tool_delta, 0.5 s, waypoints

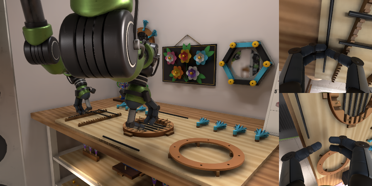R 17 228 692, 22 95 22, 67 -31 68, 17, tips 0 -18 129, 12 16 130, -12 16 131. L -300 294 1125, -5 100 4, 76 6 -65, 0, tips 0 8 129, 12 -7 131, -12 -7 131. Base. Camera 1048, 0 17 99, 100 2 0

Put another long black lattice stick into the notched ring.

R500501500500500500499t500501500i500500500m500500500 L500500498500500500500t500495497i500505497m500505497 B500500500
